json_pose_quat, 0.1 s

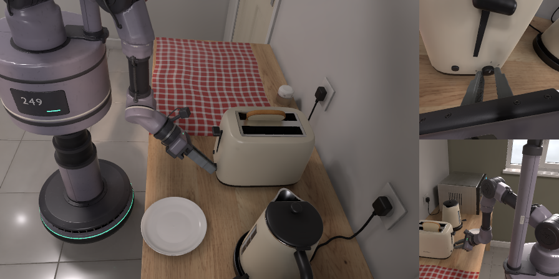R 328 494 40, 28 77 -58, 90 1 44, 22. Camera 926 351 764, -69 15 -71, 9 99 12
{"arm": {"position": [0.328, 0.494, 0.040], "rotation": [0.147, -0.553, -0.696, -0.434], "gripper": 0.022}}

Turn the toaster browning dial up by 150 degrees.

{"arm": {"position": [0.330, 0.494, 0.040], "rotation": [0.199, -0.583, -0.682, -0.395], "gripper": 0.000}}
